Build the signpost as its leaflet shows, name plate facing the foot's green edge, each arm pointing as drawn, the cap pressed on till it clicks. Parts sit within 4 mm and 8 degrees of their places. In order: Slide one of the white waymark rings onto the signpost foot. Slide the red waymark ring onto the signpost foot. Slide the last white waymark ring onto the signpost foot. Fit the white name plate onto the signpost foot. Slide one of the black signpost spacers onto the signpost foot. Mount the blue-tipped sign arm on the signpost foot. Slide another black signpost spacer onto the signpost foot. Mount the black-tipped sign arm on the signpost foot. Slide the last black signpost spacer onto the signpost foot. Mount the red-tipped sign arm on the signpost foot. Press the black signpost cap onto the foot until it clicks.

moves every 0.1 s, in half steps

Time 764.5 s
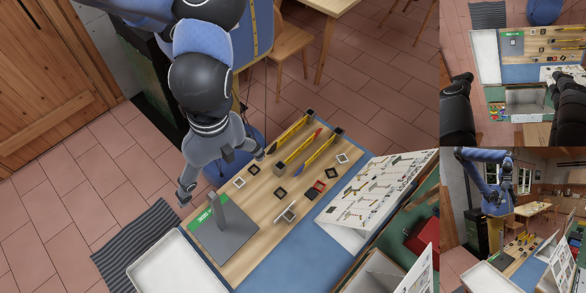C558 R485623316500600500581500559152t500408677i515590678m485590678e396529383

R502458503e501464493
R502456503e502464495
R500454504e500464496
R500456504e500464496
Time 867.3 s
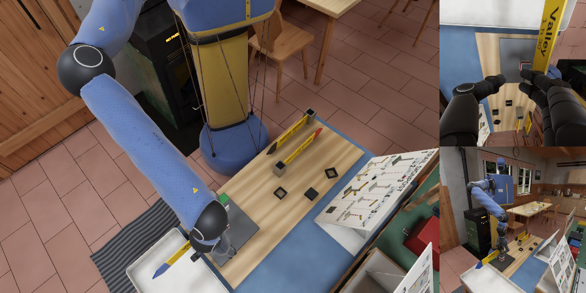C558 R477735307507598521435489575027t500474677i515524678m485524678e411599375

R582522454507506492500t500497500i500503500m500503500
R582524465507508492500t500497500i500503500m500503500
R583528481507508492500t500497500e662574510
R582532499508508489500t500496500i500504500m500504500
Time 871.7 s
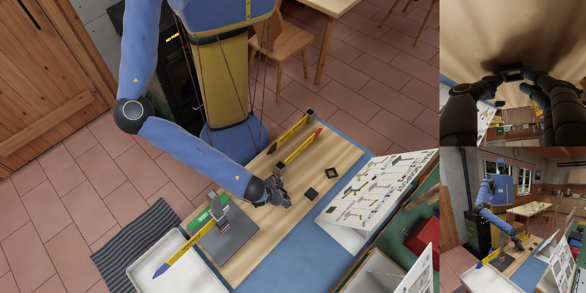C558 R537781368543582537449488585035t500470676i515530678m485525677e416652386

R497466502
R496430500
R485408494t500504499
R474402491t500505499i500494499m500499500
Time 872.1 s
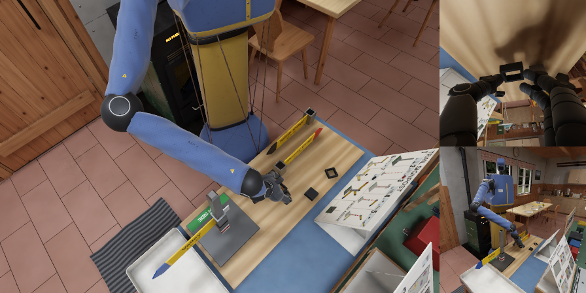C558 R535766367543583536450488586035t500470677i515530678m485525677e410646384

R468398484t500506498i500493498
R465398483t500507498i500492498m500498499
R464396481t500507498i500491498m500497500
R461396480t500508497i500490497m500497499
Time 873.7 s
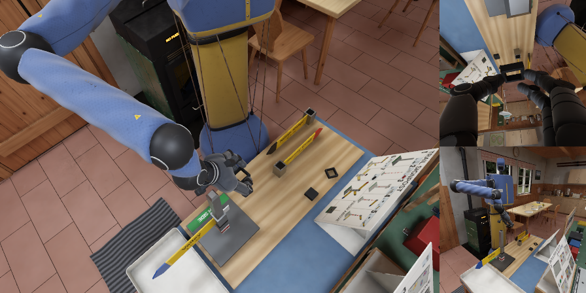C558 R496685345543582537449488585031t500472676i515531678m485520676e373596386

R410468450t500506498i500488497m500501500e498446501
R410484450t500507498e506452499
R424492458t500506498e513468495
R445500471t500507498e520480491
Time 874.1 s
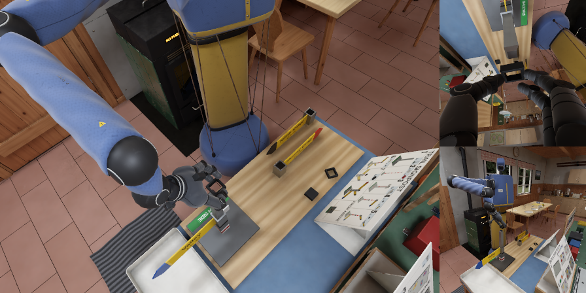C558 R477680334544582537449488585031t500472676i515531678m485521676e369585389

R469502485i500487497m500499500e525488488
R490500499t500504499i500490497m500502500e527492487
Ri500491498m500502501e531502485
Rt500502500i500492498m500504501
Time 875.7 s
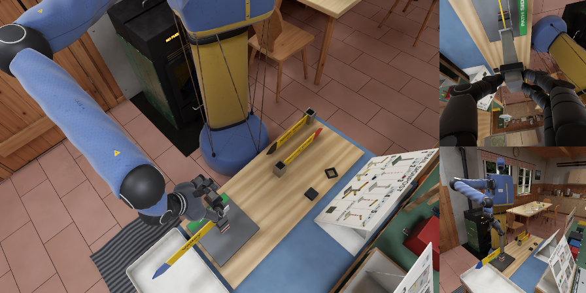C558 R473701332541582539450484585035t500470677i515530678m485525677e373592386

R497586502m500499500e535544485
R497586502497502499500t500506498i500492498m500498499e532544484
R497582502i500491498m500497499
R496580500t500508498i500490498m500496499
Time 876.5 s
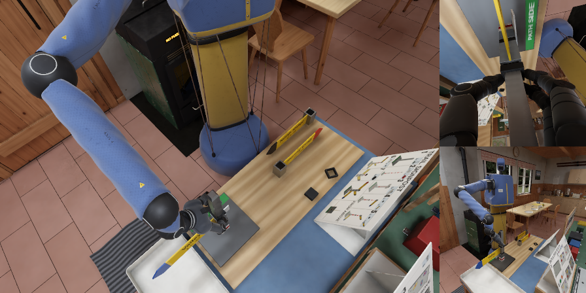C558 R473732332541582539450485585033t500472676i515530678m485524677e380609384

R496510500t500499500i500499500m500501500
Rt500498500i500501500m500502500
R496498500500500500500t500497500i500503500m500503500
Rt500496500i500504500m500504500
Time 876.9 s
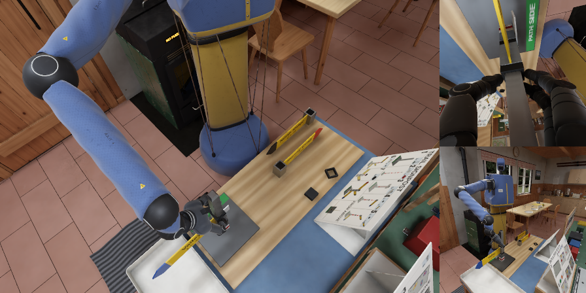C558 R473733331541582539450485585038t500469677i515533679m485527677e380610384

R497498502t500492500i500507500m500510500
Rt500492500i500506499m500513500
Rt500494500i500504499
Rm500505501
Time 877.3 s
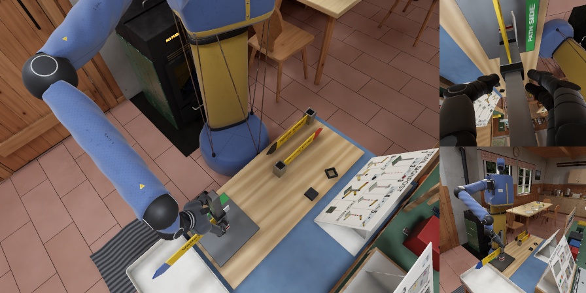C558 R472733331541582539450485585055t500461677i515539678m485538678e380609384

hold
hold
Rm500499500
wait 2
R476488482t500498500i500501500m500501500
R452476463t500497500i500502500m500502500
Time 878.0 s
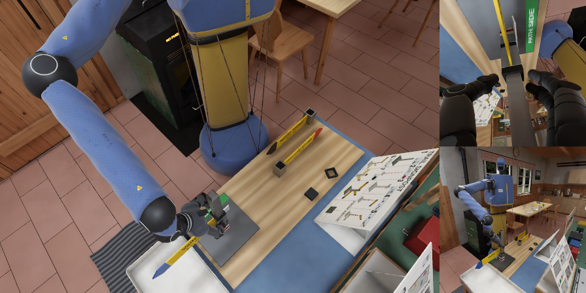C558 R469731328541583539450485585057t500460677i515539678m485539678e380609384

R442470466498506501500
R443474484497512504500t500499500i500501500m500501500
R456480507497516504500
R475486528497520504500t500501500m500499500
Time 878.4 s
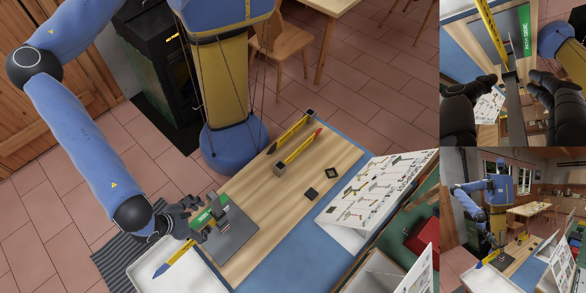C558 R459726326543584533459486590060t500458677i515541678m485540678e371605387

R481490548497526506500t500504500i500497500m500497500
R482488558497530506500t500502500i500498500m500498500
R483488563497532506500t500503500i500497500m500497500
R487490562497534506500t500501500i500499500m500499500e439504542
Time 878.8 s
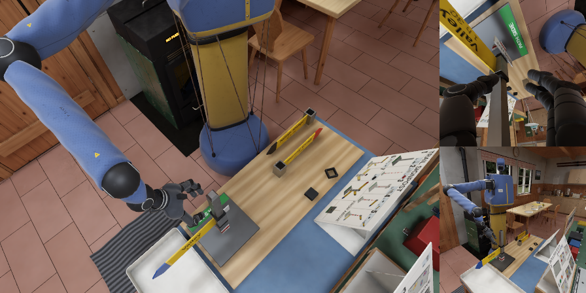C558 R455724338544587520483486598055t500461677i515538678m485538678e351607399

R491490562498534505500i500499500
R495494565499534507500t500501500m500499500
R499498567499534507500i500498500
R503498567499532507500i500499500
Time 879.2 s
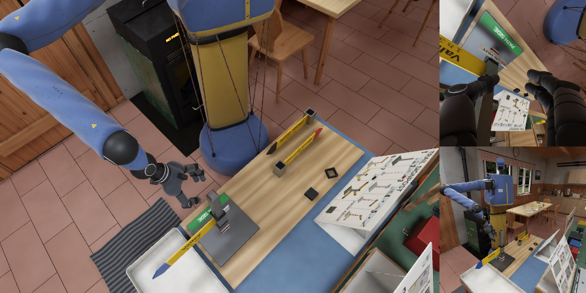C558 R455723350543590509507487599053t500462677i515538678m485537678e337607410

R509500569499532507500t500504499i500497499m500497499
R514502570500534509500t500502500i500498500m500498500
R519504570502534508500t500503500i500498500m500497500
R521508571502532508500t500501500i500498500e510506490
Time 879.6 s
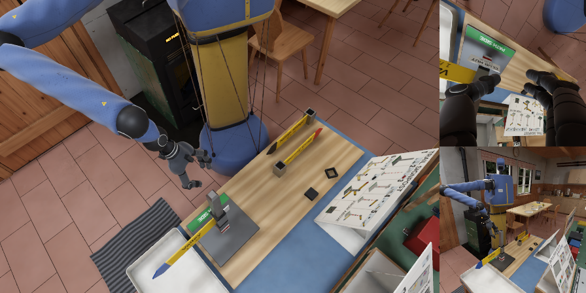C558 R458724364538592498533488594049t500464676i515535678m485535678e332609415

R528512574502532508500t500503500m500498500
R537512573504534507500t500501500i500498500
R543516577504534507500t500503500m500498500
R549522578505534509500t500501500i500498500
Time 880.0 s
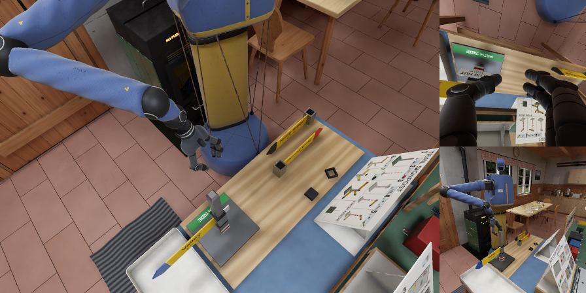C558 R467727382531595490560489580044t500467676i515533678m485533678e336612412

R554524580505534509500t500503500m500498500
R560526581504534507500t500501500i500498500e592530434
R562526582506534506500t500503500m500498500e601528431
R562526582507534508500t500501500i500498500
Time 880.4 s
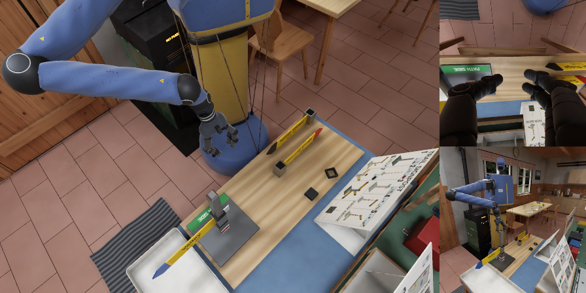C558 R481733400523597487579490560039t500469676i515531678m485531678e354618399

R562528582507534508500t500503500m500498500
R562526582506534506500t500500501i500498500
R561526580507534505500t500503500m500498500e638538447
R561526580507534505500t500500501i500498500e644534453
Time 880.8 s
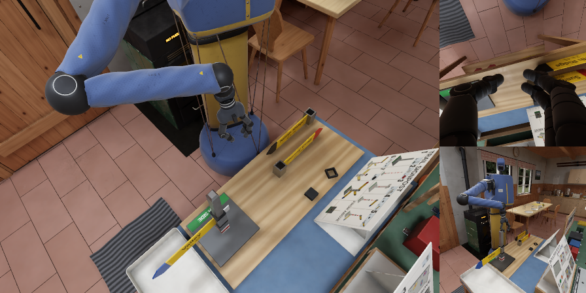C558 R495739418516598487592490537036t500471677i515530678m485529678e382626386

R561526580507534505500t500500499e647536463
R563524575507534505500t500500499i500498501m500499500
R563524570509534504500t500500499
R564522565508534502500t500501500i500498500m500498500e628516487
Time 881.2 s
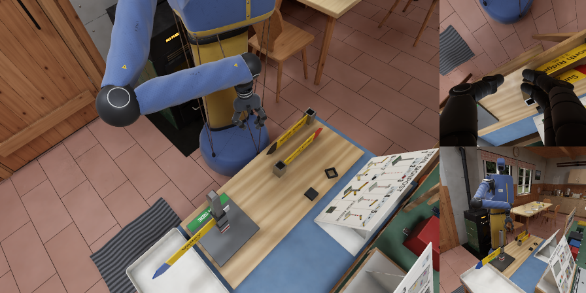C558 R508744432510599490598491515034t500471676i515528678m485528678e413635380

R565520558508534502500t500502500e641470482
R566516552508534502500t500501501i500498500m500498500e645446485
R570516548510536501500t500501500i500498500e621470498
R571514545509536500500t500501500i500498500m500498500e586510509
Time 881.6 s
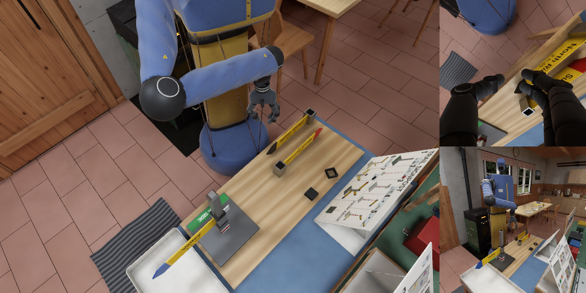C558 R525749445506600494598493484031t500472676i515526678m485526678e445628378

R570512539511534499500t500503500e564528516
R573512532510534497500t500502500i500498500m500498500
R575510527508534498500
R577510523508534498500t500502500i500498500m500498500
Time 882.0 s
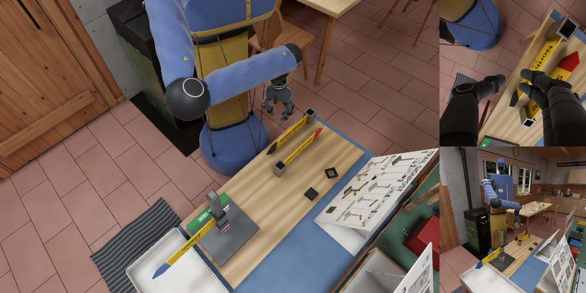C558 R542752452506600499591494458027t500475676i515524678m485524678e460634382

R580508519509534495500
R577506514508534493500i500498500e536526519
R564504508506528494500t500502500i500498500m500498500e531516515
R550504506504522495500t500501500
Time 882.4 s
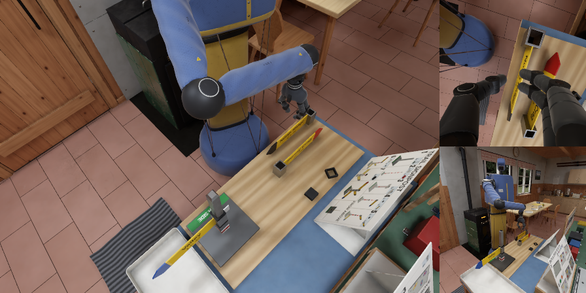C558 R559754454509600503578495438023t500477676i515522678m485522678e470639385

R549508505504522495500t500502500i500498500
R554516502504522495500t500500501i500499500
R542532501503518496500t500500501
R524540502501512497500
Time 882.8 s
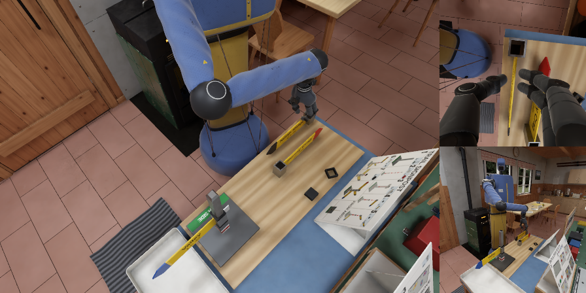C558 R568758454511599504569496428021t500477677i515521678m485521678e474645389

R510528501t500500499
Rt500500499
R497500502
hold
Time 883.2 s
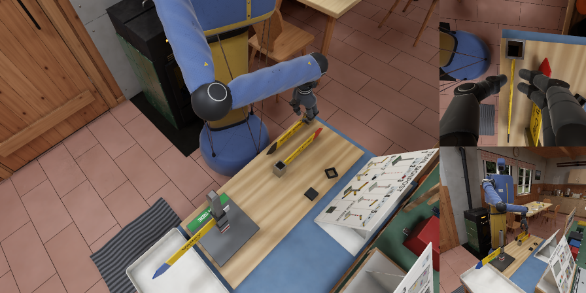C558 R570761454512599504567495426021t500477676i515521678m485521678e474648390

R499502503m500501500
R504512503t500503499i500498499m500498499
R506524503500502500500t500501500i500499500m500499500e507512508
R505528504t500503499i500497499m500498499
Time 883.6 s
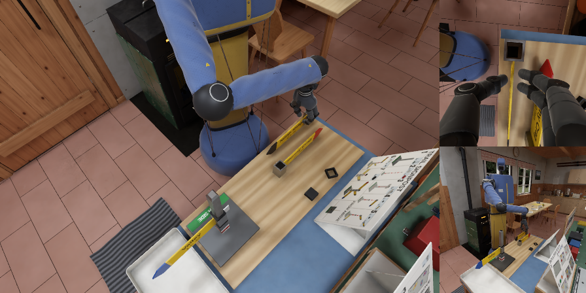C558 R571765455512599504567495426019t500479676i515520678m485520677e475650391

R501528502t500500501i500500501m500499501
R498526501t500503500i500498500m500498500
R497524502t500499501i500501501m500500501
R497516502
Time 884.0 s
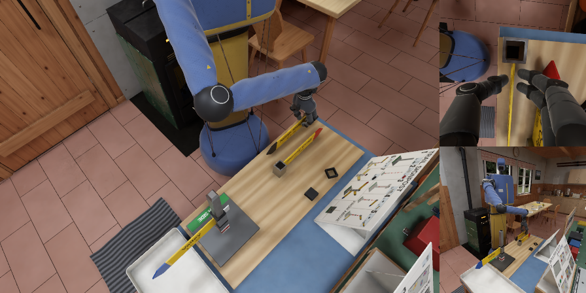C558 R571771455512599504567495426017t500480676i515519678m485519678e475653393

Ri500501500
hold
Rt500503500i500496500m500496500
Rt500505500i500495500m500495500
Rt500505500i500495500m500495500
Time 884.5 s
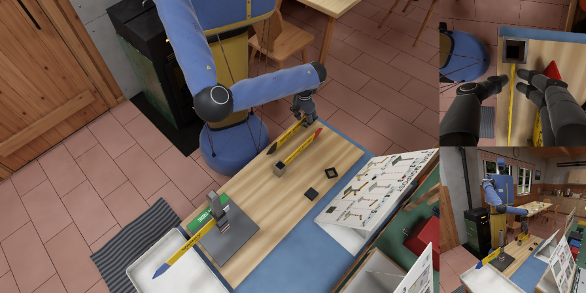C558 R571771455512599504567495426014t500481677i515517678m485517678e475654393

Rt500505500i500495500m500495500
Rt500505500i500495500m500495500
Rt500505500i500495500m500495500
Rt500505500i500495500m500494500
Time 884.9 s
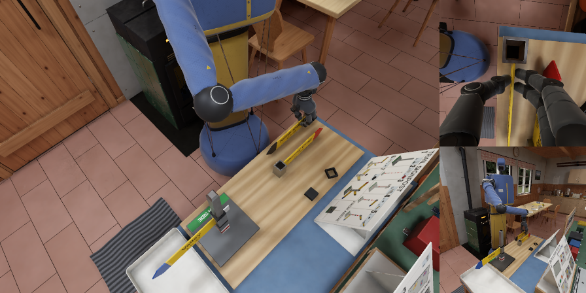C558 R571771455512599504567495426003t500486677i515512678m485512678e475654393

Rt500504499i500497499m500497499
Rt500514493i500489495m500489495
Rt500523486i500482490m500482490
Rt500527484i500479489m500479489
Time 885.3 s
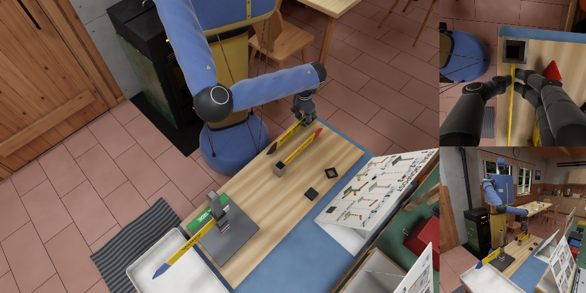C558 R571771455512599504567495426000t500489676i515510678m485509678e475654393

Rt500527485i500478490m500479490
Ri500479490m500479490
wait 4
R498496501
hold
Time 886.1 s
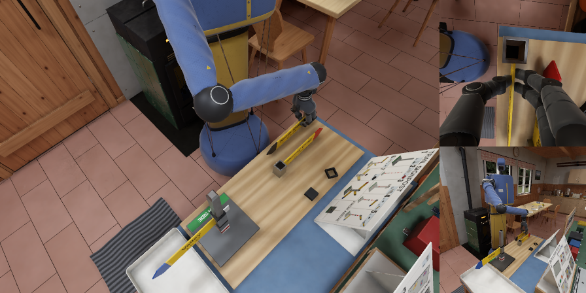C558 R571771455512599504567495426000t500489676i515510678m485509678e475654393

R498496501
hold
hold
R497464502
R497430502e506458483
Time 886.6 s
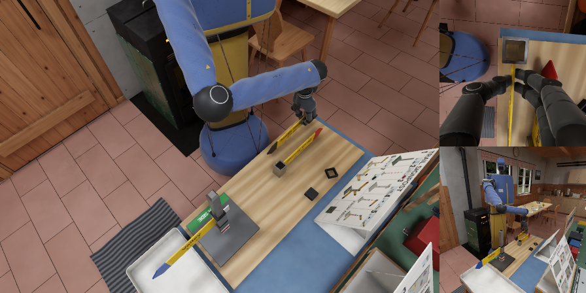C558 R571766455512599504567495426000t500490676i515510678m485510678e475653392

R498412501e510446481
R496410497500498500500e505446481
R485414481500492500500e489444476
R471422461500486500500e470442471
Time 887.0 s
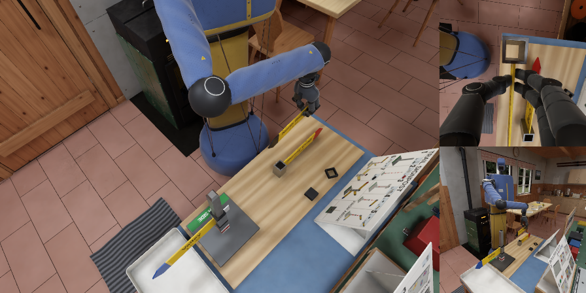C558 R570748452513599505570494428000t500490676i515510678m485510678e474640387

R457432439500478500500e446440466
R449444426500472500500
R445450419501472502500
R446450420499472503500
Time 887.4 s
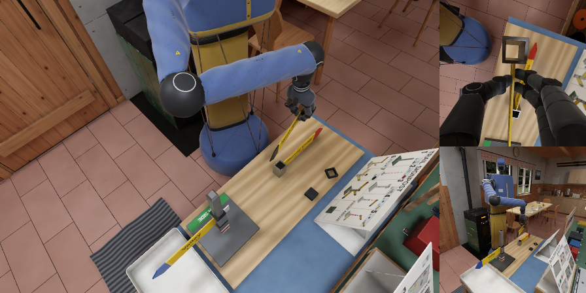C558 R559735435512599507583494444000t500490676i515510678m485510678e458628379

R448450419498472501500
R447450422500472500500e427446481
R446450420500472500500e429444485
R445448419500470500500e437448490
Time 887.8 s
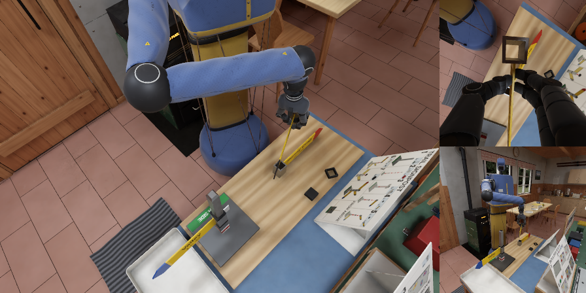C558 R549726419511599509592493461000t500490676i515510678m485510678e441615375

R446450420500470500500e439454493
R446450420500472500500e442454496
R446450420498472501500e446454498
R447450422498472501500e452452500
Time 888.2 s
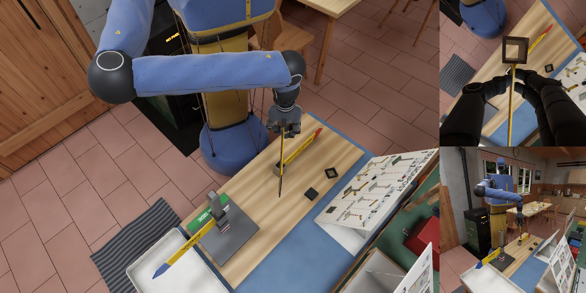C558 R535714399509599511599493485000t500490676i515510678m485510678e425604374

R447450422500472500500e457452501
R447448422500472500500e460454502
R448446419499472498500
R445454423500472500500
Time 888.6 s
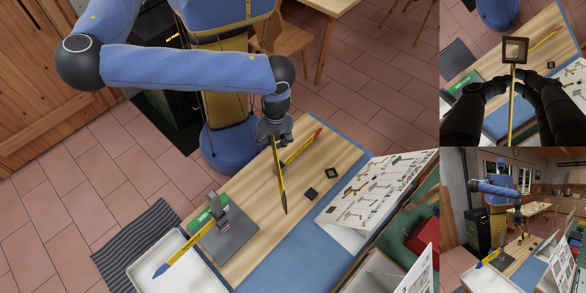C558 R524703381507599513599492507000t500490676i515509677m485510678e413593375

R447450422498472501500e482442505
R448452424498472501500e495418507
R448450424500472500500t500526486m500478489e504404511
R447448422500472500500e504420511
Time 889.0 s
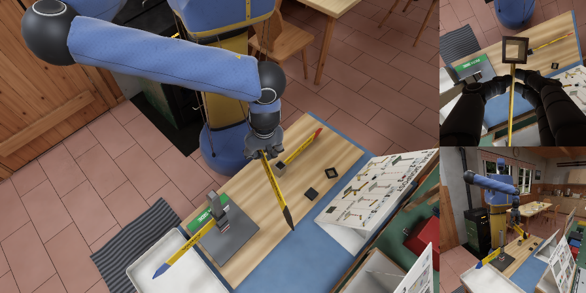C558 R512693363504599515595492529000t500490676i515510678m485510678e407576377

R447446422497472499500e505448509
R446450420497472499500e512446509
R446450420500472500500e525434511
R446448420500472500500e528444509
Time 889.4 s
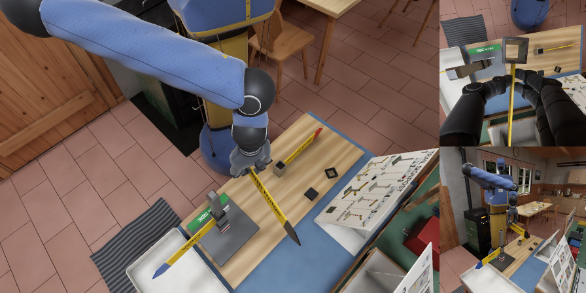C558 R501682345502599516587491549000t500490676i515510678m485510678e405561381

R447448422497472499500e528464505
R446452425497472499500e531472503
R456460438500478500500e537480500
R467468454498484501500e539488496
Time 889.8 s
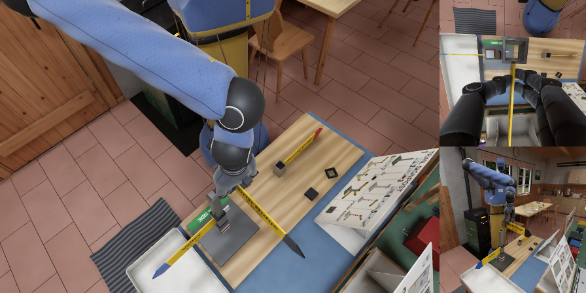C558 R491673330500599516576490564000t500490676i515510678m485510678e406553383

R482482476498490501500e536498494
Re530508492
R497498502
hold
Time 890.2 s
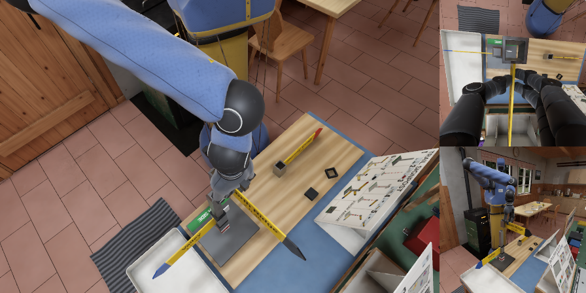C558 R489671327498599515574491567000t500490676i515510678m485510678e407551384

hold
hold
R497500504
R496502505
hold
